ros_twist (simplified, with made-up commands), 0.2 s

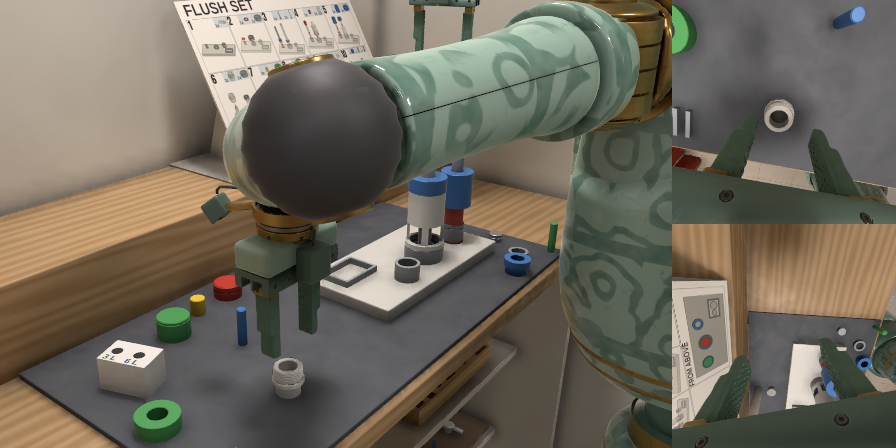R 559 -147 299, -1 0 -100, -88 -47 0, 68. L 275 404 81, 0 -1 -100, 20 -98 1, 51. Base. Camera -264 810 483, 70 -61 -38, -66 -75 1

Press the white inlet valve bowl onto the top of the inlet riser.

right_twist: {linear: {x: 0.000, y: 0.000, z: 0.000}, angular: {x: 0.00, y: 0.00, z: 0.00}}
right_gripper: {position: 0.068}
left_twist: {linear: {x: -0.009, y: 0.017, z: -0.023}, angular: {x: 0.00, y: 0.00, z: 0.00}}
left_gripper: {position: 0.051}
cmd_vel: {linear: {x: 0.000, y: 0.000}, angular: {z: 0.00}}
